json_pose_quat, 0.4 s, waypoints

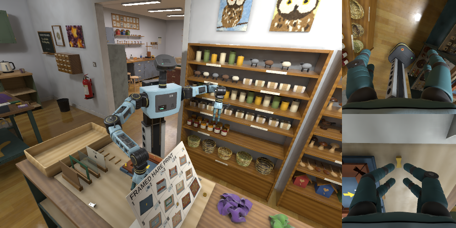R 544 -405 58, 1 0 -100, 45 -89 0, 17, tips 18 -16 131, 19 17 131, -19 17 131, -19 -16 131. L 319 369 215, 0 0 -100, 67 -74 0, 112, tips 19 66 131, 19 -66 131, -19 -66 131, -19 66 131. Base. Camera 1117 -620 787, -75 50 -42, 54 84 4
{"right": {"position": [0.544, -0.405, 0.058], "rotation": [0.000, 0.973, 0.230, 0.003], "gripper": 0.017, "thumb": [0.018, -0.016, 0.131], "index": [0.019, 0.017, 0.131], "middle": [-0.019, 0.017, 0.131], "ring": [-0.019, -0.016, 0.131]}, "left": {"position": [0.319, 0.369, 0.215], "rotation": [0.001, 0.933, 0.359, -0.001], "gripper": 0.112, "thumb": [0.019, 0.066, 0.131], "index": [0.019, -0.066, 0.131], "middle": [-0.019, -0.066, 0.131], "ring": [-0.019, 0.066, 0.131]}, "base": [0.000, 0.000, 0.000]}

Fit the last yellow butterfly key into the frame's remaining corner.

{"right": {"position": [0.546, -0.405, 0.036], "rotation": [0.000, 0.972, 0.234, 0.002], "ring": [-0.019, -0.015, 0.131]}}
